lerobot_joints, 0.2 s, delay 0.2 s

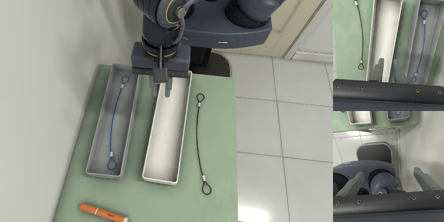R joints 28 -28 38 114 -3 90 6, 233 -201 263, 0 0 -100, 0 -100 0, 110. L joints -42 56 -2 54 -20 78 47, 523 -126 161, 14 1 -99, 2 -100 0, 20. Torso joints 427. Camera 798 -89 624, -43 -4 -90, -11 99 1
{"right_j1.pos": 28.3, "right_j2.pos": -27.6, "right_j3.pos": 38.2, "right_j4.pos": 114.2, "right_j5.pos": -3.3, "right_j6.pos": 90.5, "right_j7.pos": 6.3, "right_grip.pos": 100, "left_j1.pos": -42.2, "left_j2.pos": 56.2, "left_j3.pos": -1.8, "left_j4.pos": 54.1, "left_j5.pos": -19.8, "left_j6.pos": 77.8, "left_j7.pos": 46.6, "left_grip.pos": 18, "t1.pos": 426.6}

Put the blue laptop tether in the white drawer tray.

{"right_j1.pos": 28.3, "right_j2.pos": -27.5, "right_j3.pos": 38.3, "right_j4.pos": 114.0, "right_j5.pos": -3.3, "right_j6.pos": 90.6, "right_j7.pos": 6.4, "right_grip.pos": 100, "left_j1.pos": -48.2, "left_j2.pos": 70.8, "left_j3.pos": -3.3, "left_j4.pos": 38.8, "left_j5.pos": -21.3, "left_j6.pos": 77.2, "left_j7.pos": 52.8, "left_grip.pos": 18, "t1.pos": 426.6}
